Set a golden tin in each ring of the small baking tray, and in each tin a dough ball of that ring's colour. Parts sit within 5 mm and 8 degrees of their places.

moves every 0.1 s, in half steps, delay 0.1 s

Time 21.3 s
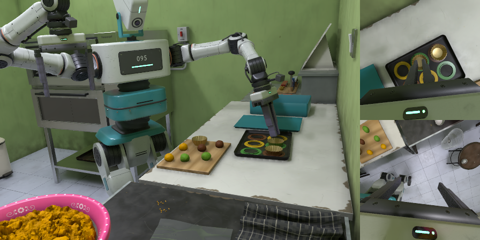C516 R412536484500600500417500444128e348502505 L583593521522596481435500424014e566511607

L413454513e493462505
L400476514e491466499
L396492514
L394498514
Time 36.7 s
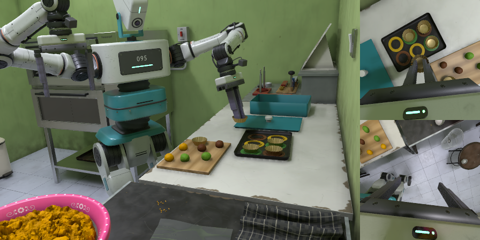C516 R412536484500600500417500444128e348502505 L557581535522596481434500425019e566501616

L610504512
L608514511
L603528510e506518515
L585548509
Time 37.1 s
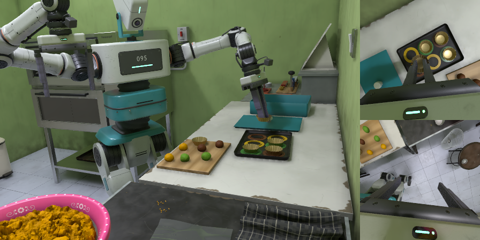C516 R412536484500600500417500444128e348502505 L580583538521596481434500425019e569506624

L561564506
L533568502
L513562501
L503548501
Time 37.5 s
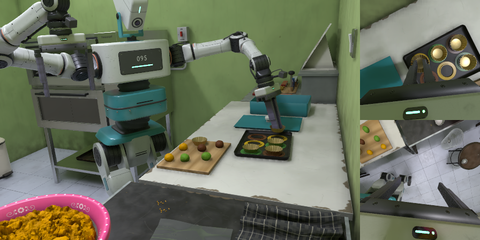C516 R412536484500600500417500444128e348502505 L592597539522596481434500425019e570512624

L498532501
L497516499
hold
L500500500
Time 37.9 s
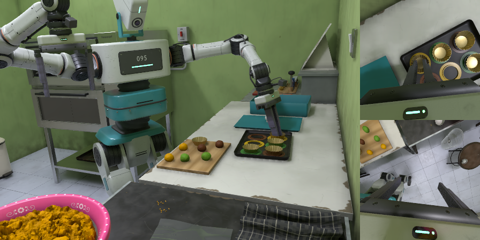C516 R412536484500600500417500444128e348502505 L592603539522596481434500425019e570515623

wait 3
L500498500500500500496
hold
L500500500
hold
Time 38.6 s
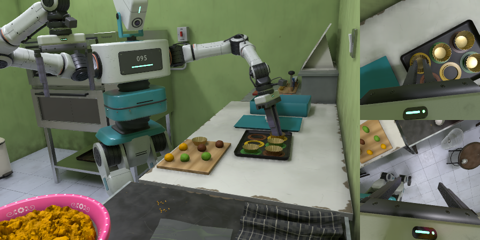C516 R412536484500600500417500444128e348502505 L592603539522596481434500425019e570515623

hold
hold
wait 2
L500476500
L497448499
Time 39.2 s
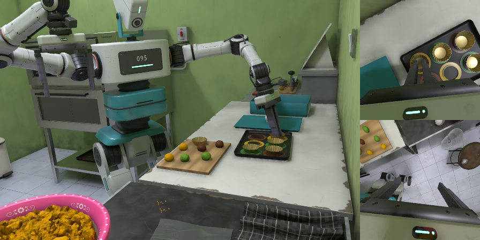C516 R412536484500600500417500444128e348502505 L592602539522596481434500425015e570515623

L481426497e496466506
L464420495
L439430492
L417450492
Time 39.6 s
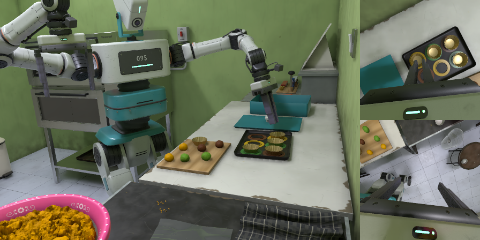C516 R412536484500600500417500444128e348502505 L586587538522596481434500425015e569508625

L404472491
L399490489
L398498487e490480463
L397500490e487480458
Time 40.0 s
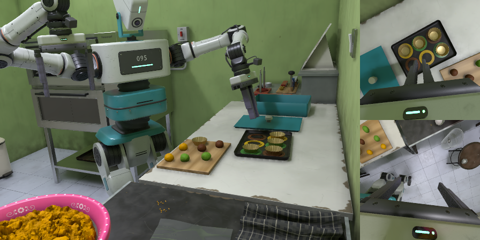C516 R412536484500600500417500444128e348502505 L565581536523595481434500425015e568504622

L397500490e484478455
L397500490
L397500490
L397502490
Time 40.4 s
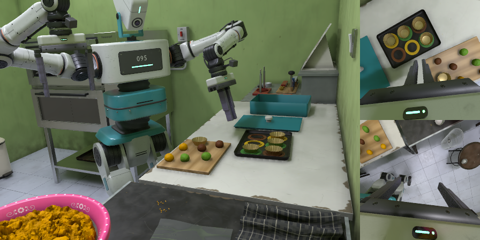C516 R412536484500600500417500444128e348502505 L543581534523595481434500425015e564499611

L396506488
L400514488
L410530491
L428544492e467510440
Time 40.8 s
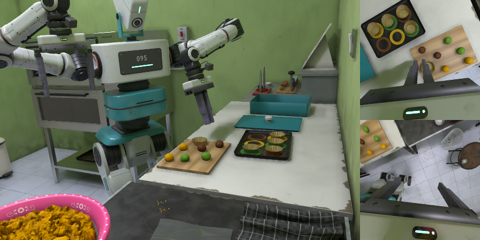C516 R412536484500600500417500444128e348502505 L521583531523596481434501425015e558497597

L457548496e479516459
L484544498e491520478
L497528499
L500510500
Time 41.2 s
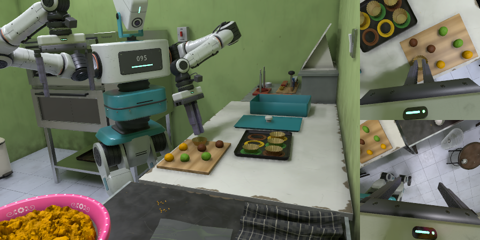C516 R412536484500600500417500444128e348502505 L513593531522596481434501425015e552500587

hold
hold
L500516500
L500532500
L500534500
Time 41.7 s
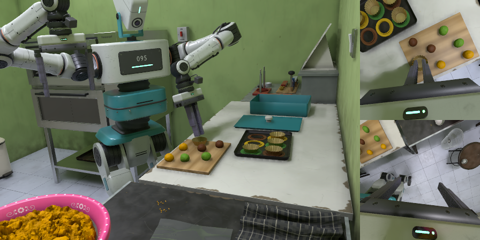C516 R412536484500600500417500444128e348502505 L513595531522596481434500425015e553502586

L500526500
L501514502
hold
hold
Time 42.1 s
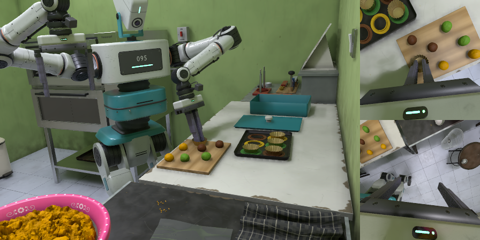C516 R412536484500600500417500444128e348502505 L513600531522596481434500425015e553505585

hold
L500500500500500500505
hold
hold
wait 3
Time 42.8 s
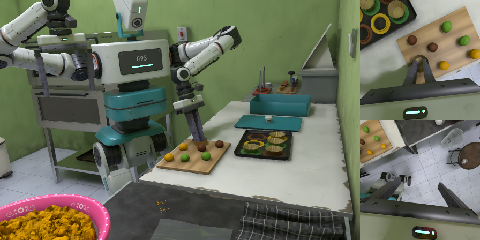C516 R412536484500600500417500444128e348502505 L513600531522596481434500425019e553505585

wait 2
L499486498
L499470498
L500466500
L501472502
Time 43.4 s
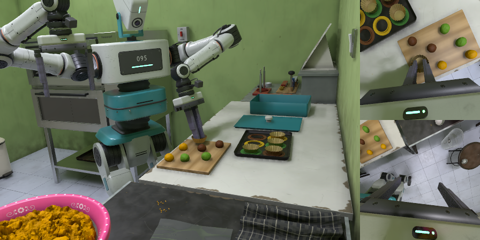C516 R412536484500600500417500444128e348502505 L513596531522596481434500425019e553503586

L500482500
hold
hold
hold
L502518499
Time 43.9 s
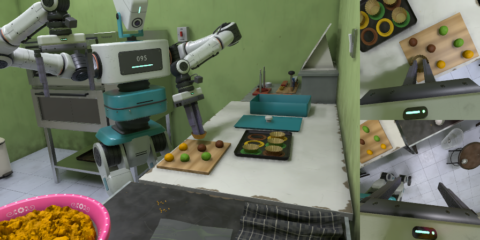C516 R412536484500600500417500444128e348502505 L513593531522596481434500425019e553501587

L500534500
L500536500
L500524500
L501514502
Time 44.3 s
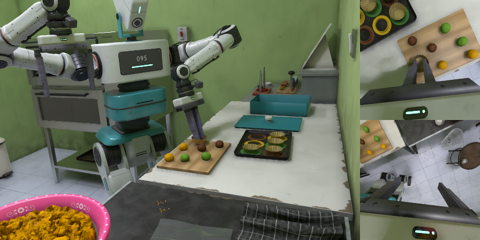C516 R412536484500600500417500444128e348502505 L513599531522596481434500425019e553504585

L500504500
hold
hold
L500500500500500500495
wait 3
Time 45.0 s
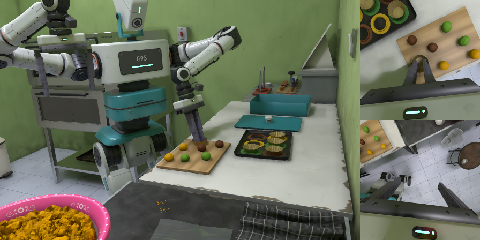C516 R412536484500600500417500444128e348502505 L513600531522596481434500425019e553505585

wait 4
L500500500500500500506
hold
hold
hold
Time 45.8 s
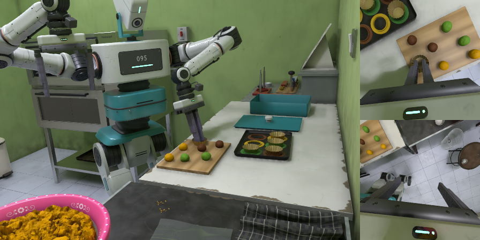C516 R412536484500600500417500444128e348502505 L513600531522596481434500425019e553505585

hold
hold
L500484500
L500470500
L500466500e499476509
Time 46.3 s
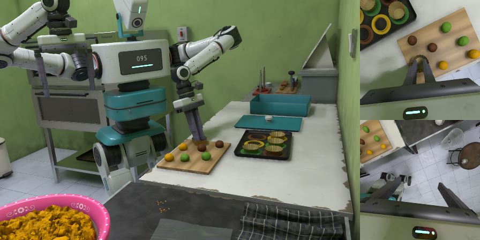C516 R412536484500600500417500444128e348502505 L513598531522596481434500425019e553505585

L500472500e499478507
L499484498
L500496500
hold
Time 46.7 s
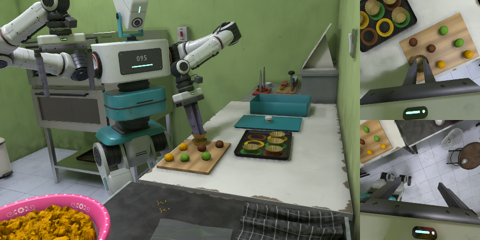C516 R412536484500600500417500444128e348502505 L513593531522596481434500425019e553501587

hold
L506474500
L517450500
L547446499
L580456496
